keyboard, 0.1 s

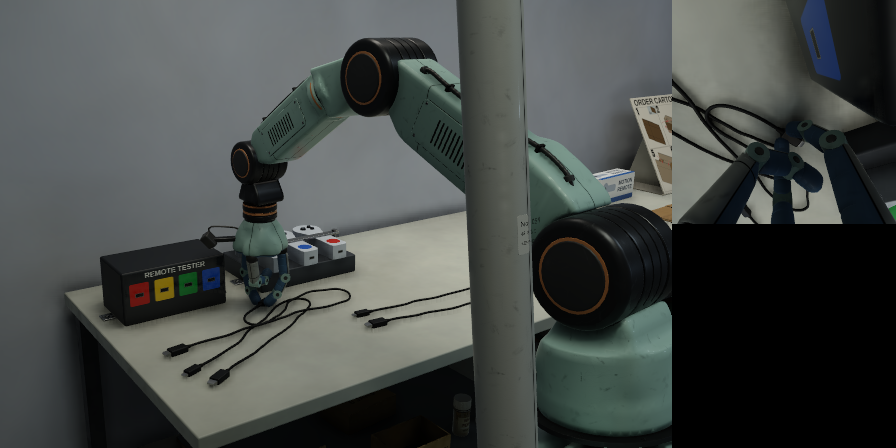R -128 508 1229, 0 100 0, 31 0 95, 19, tips 0 28 102, 12 4 147, -11 3 147. Base. Camera 525, 0 29 96, 100 -1 0

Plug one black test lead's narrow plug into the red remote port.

> r3 x4
